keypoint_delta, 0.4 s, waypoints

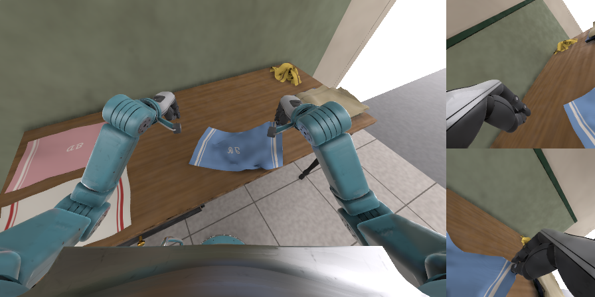R 191 360 373, 2 94 34, 6 -34 94, 0, tips 15 38 124, 22 49 125, 4 46 124. L -168 363 395, 2 94 34, -6 34 -94, 0, tips 12 -46 120, 24 -48 125, 2 -51 126. Base. Head 0 55. Camera 1368, 0 82 57, 100 0 0

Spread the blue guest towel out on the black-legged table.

R497462470501494518501491517t505538479i496474485m501490493 L498462469502494521502491519t499502500i501497501m500500500 B500500500
